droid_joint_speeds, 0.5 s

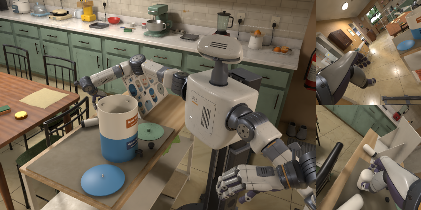R joints 95 84 -114 71 73 -100 141, 333 -716 905, 1 -1 -100, -89 -46 -1, 26, tips 16 18 124, 15 73 125, 7 44 66, -10 41 59, -22 41 54. L joints -2 69 52 108 115 -89 -24, 394 429 1211, 30 -28 -91, -66 63 -41, 50, tips 15 -14 125, 21 -79 125, 4 -79 125, -13 -80 121, -27 -82 110. Torso joints 701. Base. Camera 861 758 1776, -48 -73 -49, -84 54 3

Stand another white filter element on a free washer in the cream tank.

[0.04, 0.20, 0.09, 0.43, -0.07, -0.20, 0.20, 0.89, 0.000, 0.000, 0.000, 0.000, 0.000, 0.000, 0.000, 0.000, 0.000, 0.000, 0.000, 0.000, 0.000, 0.000, 0.000, 0.00, 0.00, 0.00, 0.00, 0.00, 0.00, 0.00, 0.48, 0.000, 0.000, 0.000, 0.000, 0.000, 0.000, 0.000, 0.000, 0.000, 0.000, 0.000, 0.000, 0.000, 0.000, 0.000, 0.000, 0.000, 0.000, 0.000]
